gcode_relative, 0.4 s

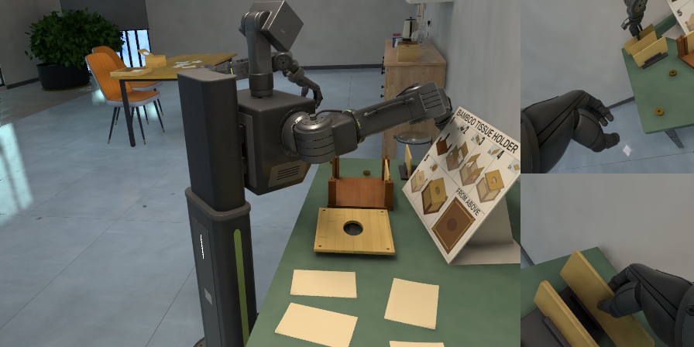R 705 -141 75, 0 0 -100, 86 -51 0, 1, tips 13 32 105, 17 48 105, 3 45 105, -10 42 103, -24 43 92. L 449 309 205, 0 -1 -100, -92 39 0, 20, tips 12 -23 104, 18 -55 106, 3 -56 106, -11 -56 102, -23 -58 92. Base. Camera -538 -1004 592, 46 81 -37, 86 -51 -6

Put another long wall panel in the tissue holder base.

T1 G91 G1 X-0.3 Y0.6 Z74.6 A0.0 B0.0 C0.0 S0.0
